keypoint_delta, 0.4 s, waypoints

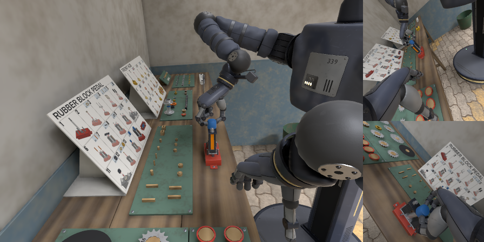R 77 324 649, 0 100 0, -95 0 -30, 14, tips 17 27 106, 17 66 108, 6 45 63, -10 43 56, -22 42 51. L 134 307 282, -1 100 0, 20 0 -98, 96, tips 15 12 123, 21 -106 124, 4 -106 125, -13 -107 122, -28 -104 102. Base. Camera 447, -3 42 91, 100 7 0

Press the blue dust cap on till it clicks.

R499496499487499498514499504t502518492i504482490m500499500r500500500l500500500 L500500500 B500500500
